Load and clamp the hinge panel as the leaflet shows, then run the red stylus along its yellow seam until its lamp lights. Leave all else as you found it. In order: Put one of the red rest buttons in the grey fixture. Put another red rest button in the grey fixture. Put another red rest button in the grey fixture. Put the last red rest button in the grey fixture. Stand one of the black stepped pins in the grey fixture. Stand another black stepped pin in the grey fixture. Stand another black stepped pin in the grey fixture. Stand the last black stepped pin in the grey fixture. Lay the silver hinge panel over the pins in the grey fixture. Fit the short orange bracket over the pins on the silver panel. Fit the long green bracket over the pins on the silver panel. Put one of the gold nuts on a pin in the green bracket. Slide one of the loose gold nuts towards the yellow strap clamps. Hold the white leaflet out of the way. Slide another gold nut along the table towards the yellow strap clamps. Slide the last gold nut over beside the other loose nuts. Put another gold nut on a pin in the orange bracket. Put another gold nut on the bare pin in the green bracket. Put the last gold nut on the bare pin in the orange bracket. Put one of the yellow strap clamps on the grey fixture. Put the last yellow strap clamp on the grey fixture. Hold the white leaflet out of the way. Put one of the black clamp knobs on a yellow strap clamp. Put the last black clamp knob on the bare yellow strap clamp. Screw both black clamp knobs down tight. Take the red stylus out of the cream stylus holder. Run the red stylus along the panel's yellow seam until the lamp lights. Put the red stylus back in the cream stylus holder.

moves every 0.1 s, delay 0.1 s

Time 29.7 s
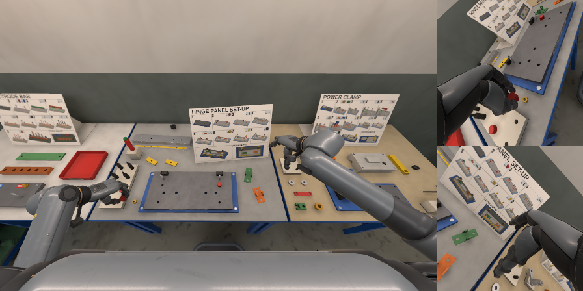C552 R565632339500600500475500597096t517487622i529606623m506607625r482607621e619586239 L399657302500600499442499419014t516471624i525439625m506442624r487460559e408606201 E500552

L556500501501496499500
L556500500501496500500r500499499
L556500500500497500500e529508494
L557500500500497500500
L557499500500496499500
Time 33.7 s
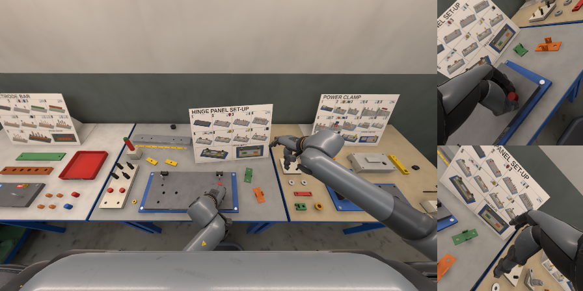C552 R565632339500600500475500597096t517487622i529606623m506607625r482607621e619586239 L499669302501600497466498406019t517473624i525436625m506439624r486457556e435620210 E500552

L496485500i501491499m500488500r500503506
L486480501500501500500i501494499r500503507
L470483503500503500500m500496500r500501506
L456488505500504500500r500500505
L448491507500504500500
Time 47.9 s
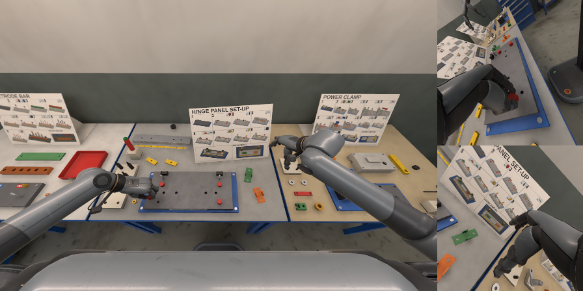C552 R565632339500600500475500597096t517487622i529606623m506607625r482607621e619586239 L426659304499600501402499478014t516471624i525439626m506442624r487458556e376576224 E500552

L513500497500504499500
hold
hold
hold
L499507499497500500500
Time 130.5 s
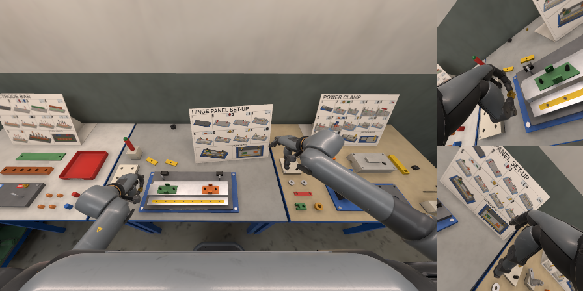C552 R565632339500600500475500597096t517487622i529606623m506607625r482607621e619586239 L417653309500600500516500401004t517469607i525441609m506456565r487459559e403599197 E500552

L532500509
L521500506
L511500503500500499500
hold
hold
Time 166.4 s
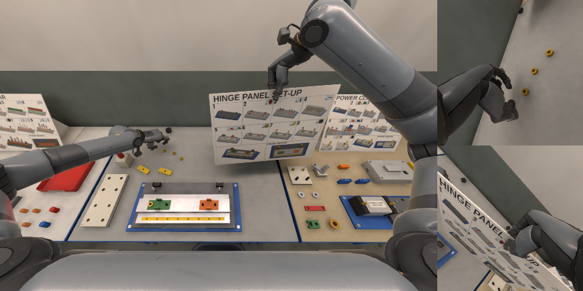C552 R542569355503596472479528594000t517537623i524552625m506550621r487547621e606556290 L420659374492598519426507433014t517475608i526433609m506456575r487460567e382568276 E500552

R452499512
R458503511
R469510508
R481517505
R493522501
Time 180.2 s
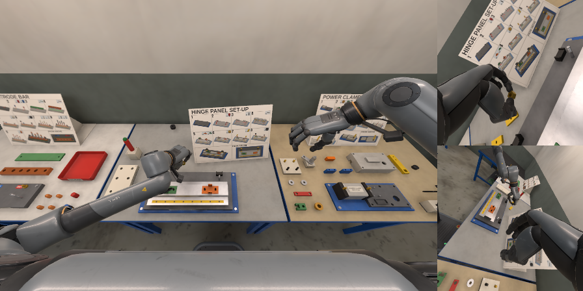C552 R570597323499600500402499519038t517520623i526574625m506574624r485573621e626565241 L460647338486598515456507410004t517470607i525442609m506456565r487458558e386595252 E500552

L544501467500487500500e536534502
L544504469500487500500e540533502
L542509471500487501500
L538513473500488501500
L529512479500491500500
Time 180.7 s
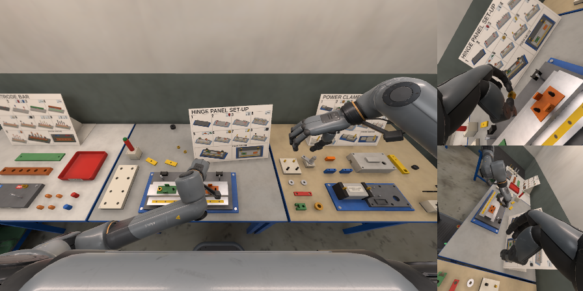C552 R570597324499600500402499519038t517520623i526574625m506574624r485573621e626565241 L482648321482598511481507402004t517470607i525442609m506456565r487458558e405613252 E500552

L519510485500494500500
L509506492
hold
hold
hold
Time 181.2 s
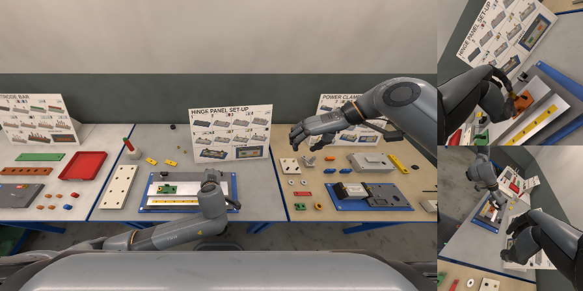C552 R570597324499600500402499519038t517520623i526574625m506574624r485573621e626565241 L491652314481598509490508401004t517470607i525442609m506456565r487458558e416619250 E500552

L503506499499500500500
L506511498
L506514498
L503514499
L500515499e498499501
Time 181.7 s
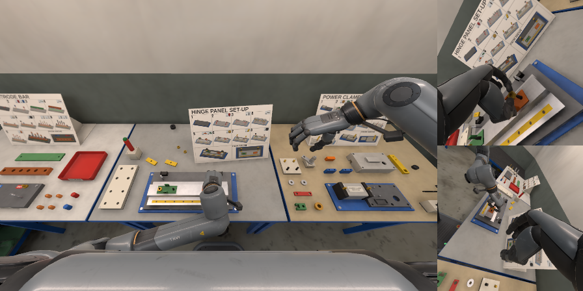C552 R570597324499600500402499519038t517520623i526574625m506574624r485573621e626565241 L493656313481598509490507401004t517470607i525442609m506456565r487458558e417620250 E500552

L499514499t501497500i500504498
L499508500t501498500i500503498m500500501
Lm500500502r500501501
Lm500500503r500501502
hold
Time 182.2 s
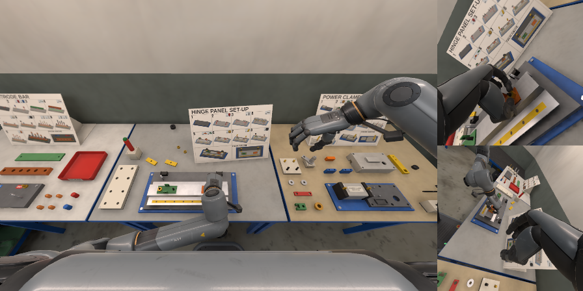C552 R570597324499600500402499519038t517520623i526574625m506574624r485573621e626565241 L493661313481598509490507401005t517470608i525442609m506456566r487458559e417619250 E500552

Li500502499m500500501
Lt500499500i500501500m500500499r500500499
Lt500501500i500499500
Lt500502500i500499500
Lt500503500i500498500
Lt500503500i500497500
L500498500t500506501i501493500m500500501r500500501
L500490500t500506501m500500504r500501504
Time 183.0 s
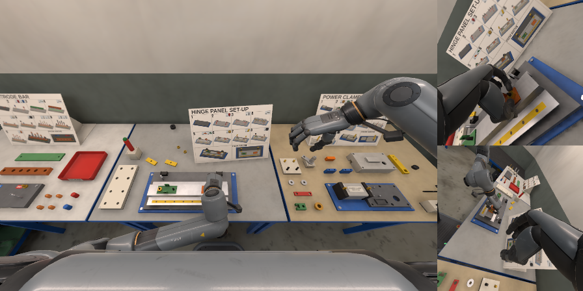C552 R570597324499600500402499519038t517520623i526574625m506574624r485573621e626565241 L493661313481598508490507401009t517473607i525438609m506456567r487459559e417619250 E500552

L498480501m500500506r500501505
L490475506t500501500m500500506r500501505
L479477513500499500500t500499500r500500504
L467485520500498500500t500497500m500500502
L459493525500497500500e475487502
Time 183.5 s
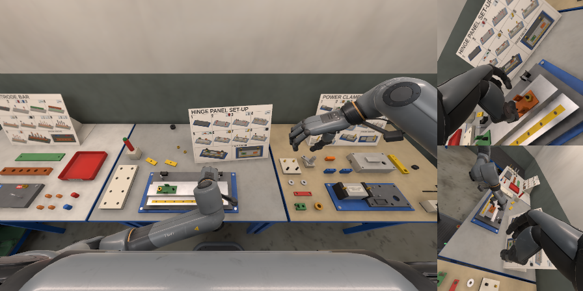C552 R570597324499600500402499519038t517520623i526574625m506574624r485573621e626565241 L487651317481598508491507401016t517477608i526433609m506456574r487460566e414618250 E500552

L456497529500497500500e474485502
L456499531500497501500e476485502
L458500532500497501500e480485503
L461499533500497500500e483486505
L462499536500497500500
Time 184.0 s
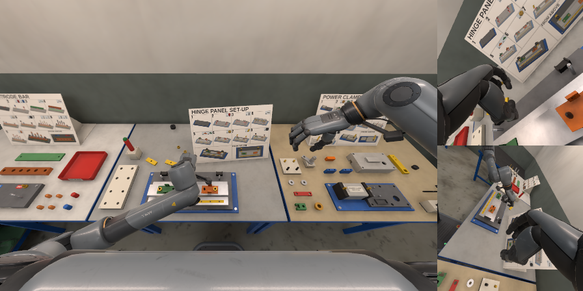C552 R570597324499600500402499519038t517520623i526574625m506574624r485573621e626565241 L464650333480598507497506400014t517475608i526433609m506456574r487460566e401611251 E500552

L463500538500497500500
L466500540501497500500
L468500542501497500500
L471499544501497500500
L473499545500497500500e502491525
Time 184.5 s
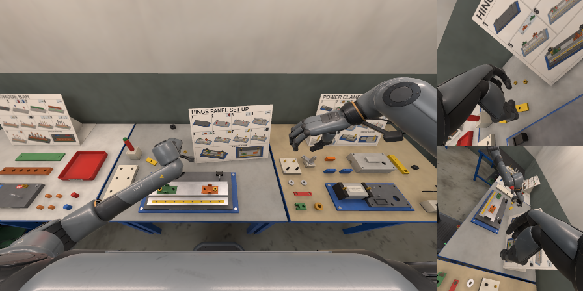C552 R570597324499600500402499519038t517520623i526574625m506574624r485573621e626565241 L446650354480598506502506400014t517475608i526433609m506456574r487460566e397606257 E500552

L476501546500497501500e505491528
L478503547501497501500
L481513544501498500500
L484524538501498500500
L489535526
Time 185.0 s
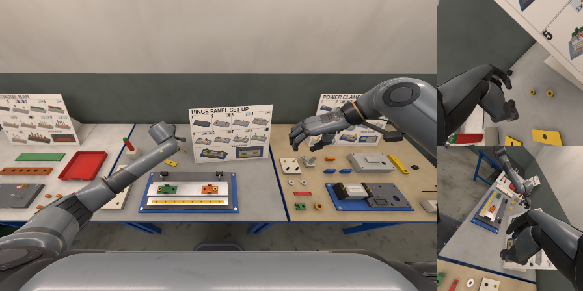C552 R570597323499600500402499519038t517520623i526574625m506574624r485573621e626565241 L434654378479598504507506400014t517475608i526433609m506456574r487460566e401602272 E500552

L494540515
L498535506501500500500
L500524501
L501513498
L501505498
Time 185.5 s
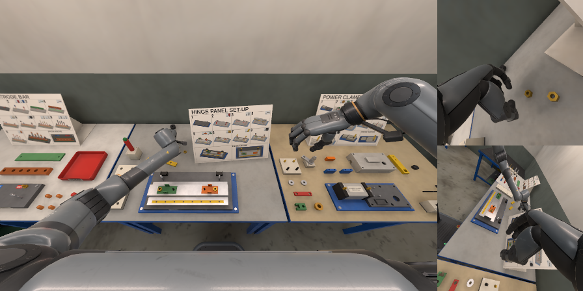C552 R570597323499600500402499519038t517520623i526574625m506574624r485573621e626565241 L431670385479598504508506401014t517475608i526433609m506456574r487460566e410605277 E500552

hold
hold
L506508501
L512514503500499500500
L512517503
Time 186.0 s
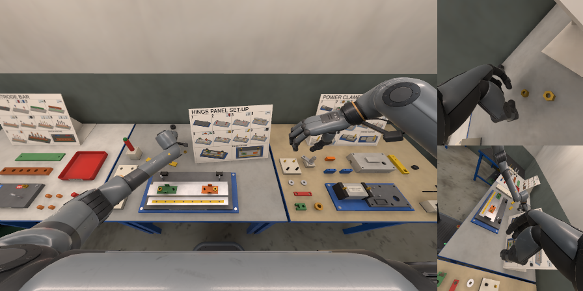C552 R570597324499600500402499519038t517520623i526574625m506574624r485573621e626565241 L433673385479598504508506401014t517475608i526433609m506456574r487460566e411606277 E500552

L508516503501499500500
L503515501
L500512500
L500508499
hold
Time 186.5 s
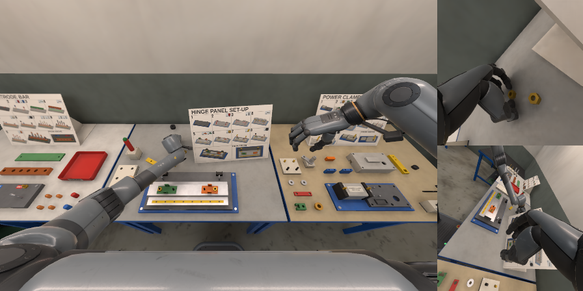C552 R570597324499600500402499519038t517520623i526574625m506574624r485573621e626565241 L436680386479598505510507401014t517475608i526433609m506456574r487460566e417608279 E500552

hold
Lt501499500i500503500
Lt501497500i500505500
hold
Lt501496501i500505500
Li499505500
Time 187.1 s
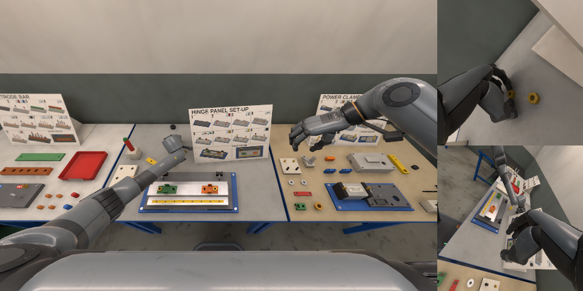C552 R570597324499600500402499519038t517520623i526574625m506574624r485573621e626565241 L436681386479598505509507401009t517472607i525438609m506456574r487460566e418608279 E500552

Li499505500
Lt500499500i500503500
Lt500500499i500502498
Lt501498499i500503498m500500497r500500497
hold
Lt501497500i500504499m500500497r500500497
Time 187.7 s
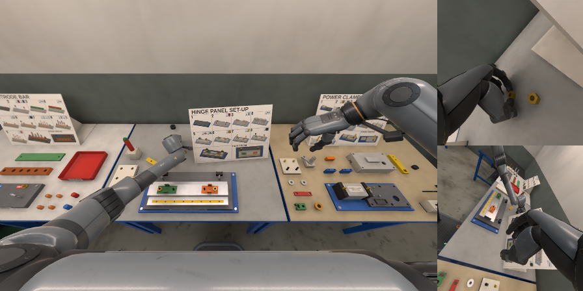C552 R570597324499600500402499519038t517520623i526574625m506574624r485573621e626565241 L436681386479598505509507401005t517471607i525442608m506456574r487460566e418608279 E500552

L499501500m500500497r500500497
L499499500m500500497r500500497e496497502
L499495499t501497499m500500497
L499485497m500500497r500500497
L501474493t500498499i500502499r500499498
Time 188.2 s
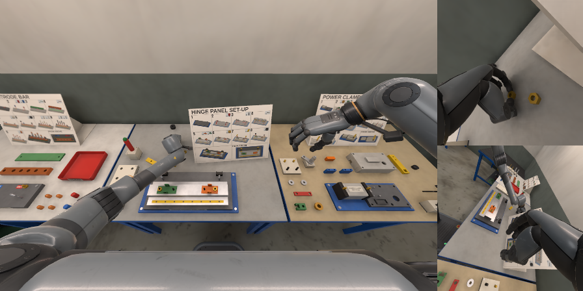C552 R570597323499600500402499519038t517520623i526574625m506574624r485573621e626565241 L436680385479598505510507401005t517470607i525442609m506456569r487460561e416607279 E500552

L501461488m500500499r500499500
L502453483m500500501
L503450478499501500500
L503452473t501498499i500503498e475491484
L504461464499502500500t501497499e475493479
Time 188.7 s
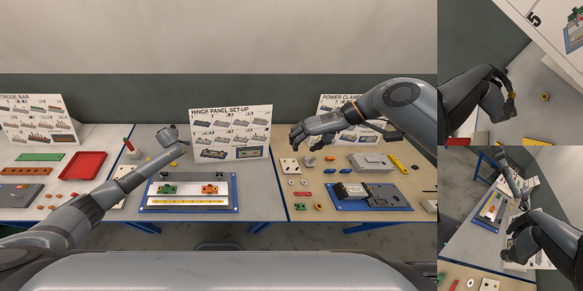C552 R570597324499600500402499519038t517520623i526574625m506574624r485573621e626565241 L437659378479598505509507401005t517470607i525442609m506456568r487459560e406605273 E500552

L505472455t501496499i500505498m500500499r500500499e476496471
L506486448499502500500m500500498e479499465
L506495445499502500500r500499498e482499462
L506500443499502500500e484498459
L507501443500503500500m500500499e485495459
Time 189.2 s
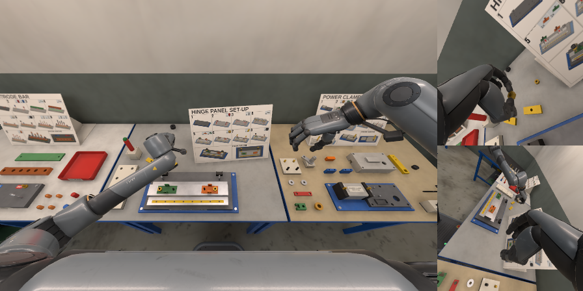C552 R570597324499600500402499519038t517520623i526574625m506574624r485573621e626565241 L439646354480598506505507400005t517470607i525442609m506456566r487458559e394603257 E500552

L507502443e487493459
L507503443499502500500
L506507446499503500500
L506512450
L504514463499501500500
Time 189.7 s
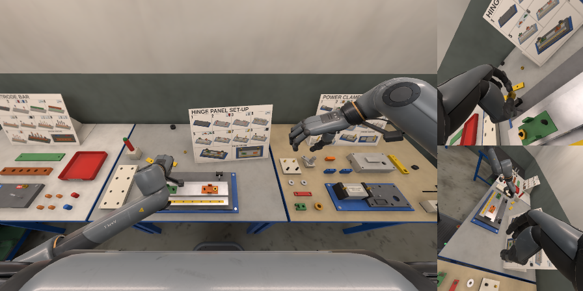C552 R570597324499600500402499519038t517520623i526574625m506574624r485573621e626565241 L443648325480598508500508400005t517470607i525442609m506456565r487458558e387599234 E500552

L503514477499501500500
L501509490i500504498
L500504497t501497499i500503498m500500501r500501501
Lm500500502r500501502
hold
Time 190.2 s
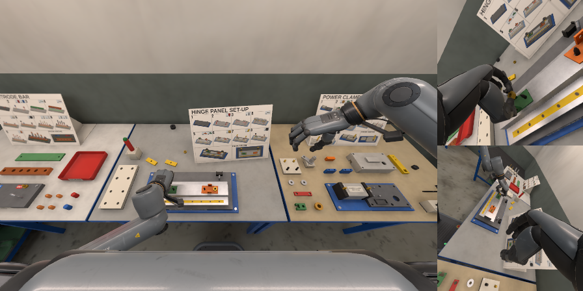C552 R570597324499600500402499519038t517520623i526574625m506574624r485573621e626565241 L444653313480598507499507400005t517470607i525442609m506456566r487458558e386597225 E500552

L501501500m500500502
L505504500
L508509499501500500500e505507503
L507512499e504506502
L503513500e504504501
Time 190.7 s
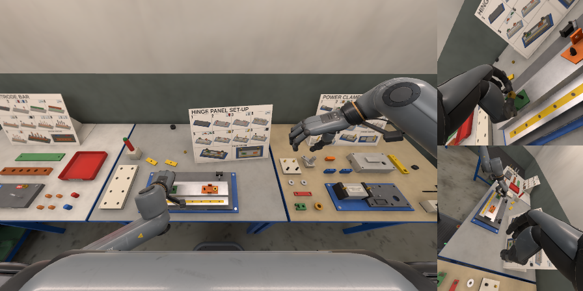C552 R570597324499600500402499519038t517520623i526574625m506574624r485573621e626565241 L446655313480598507499507400005t517470607i525442609m506456568r487459560e388599226 E500552

L500514500
L500513500
L500508499
hold
L500501500
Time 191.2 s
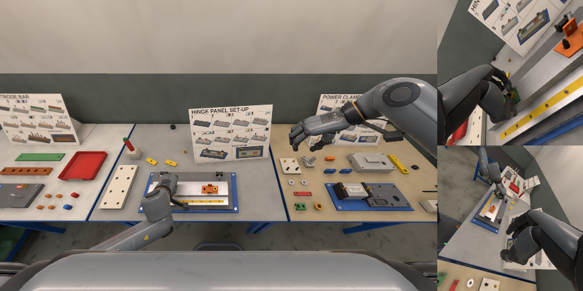C552 R570597324499600500402499519038t517520623i526574625m506574624r485573621e626565241 L447661313480598508499508400005t517470607i525442609m506456568r487459560e389601226 E500552

hold
Lt500498500i500502499r500500501
L500500500t500499500i500501500
Lt500501500i500499500r500500499
Lt500502500i500499500r500500499
